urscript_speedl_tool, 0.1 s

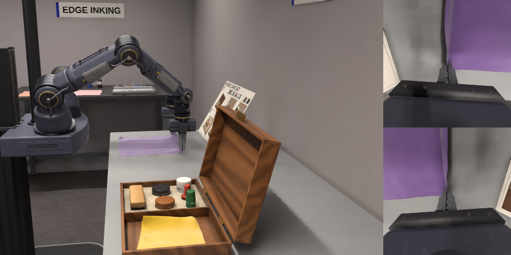R -37 489 1656, -1 100 0, 98 1 18, 2. L -86 489 1919, 0 100 0, -98 0 -18, 2. Base. Camera 1366, 0 24 97, 100 -1 0

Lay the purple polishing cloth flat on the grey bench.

speedl(in_tool([0.000, 0.006, 0.006, 0.00, 0.00, 0.00]), a=5) # right
rq_move(255) # right
speedl(in_tool([0.003, -0.011, 0.005, 0.00, 0.00, 0.00]), a=5) # left
rq_move(254) # left
set_base([0.000, 0.000, 0.00])
